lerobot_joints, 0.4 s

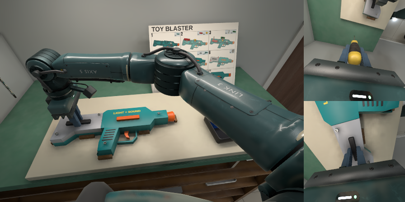R joints 87 -9 -89 60 -93 90 -10, 484 107 77, 0 0 -100, -98 20 0, 15. L joints 111 28 -88 47 96 -110 -81, 585 277 300, 1 0 -100, -98 21 -1, 29. Torso joints 346. Base. Head -19 43. Camera 107 -27 460, 69 -24 -68, -33 -95 0
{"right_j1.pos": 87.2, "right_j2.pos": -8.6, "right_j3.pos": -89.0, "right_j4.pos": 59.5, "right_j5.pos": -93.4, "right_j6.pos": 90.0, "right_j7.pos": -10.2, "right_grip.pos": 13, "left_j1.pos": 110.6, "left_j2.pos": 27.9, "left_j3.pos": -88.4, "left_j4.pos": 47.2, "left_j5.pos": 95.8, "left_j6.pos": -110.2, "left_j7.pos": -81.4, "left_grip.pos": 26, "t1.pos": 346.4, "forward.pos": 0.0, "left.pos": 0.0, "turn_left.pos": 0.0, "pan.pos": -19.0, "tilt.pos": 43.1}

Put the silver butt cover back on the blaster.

{"right_j1.pos": 87.1, "right_j2.pos": -8.1, "right_j3.pos": -88.8, "right_j4.pos": 60.5, "right_j5.pos": -93.4, "right_j6.pos": 89.6, "right_j7.pos": -9.7, "right_grip.pos": 27, "left_j1.pos": 110.6, "left_j2.pos": 27.9, "left_j3.pos": -88.4, "left_j4.pos": 47.2, "left_j5.pos": 95.8, "left_j6.pos": -110.2, "left_j7.pos": -81.4, "left_grip.pos": 0, "t1.pos": 346.2, "forward.pos": -0.2, "left.pos": 0.1, "turn_left.pos": 0.0, "pan.pos": -19.0, "tilt.pos": 43.1}
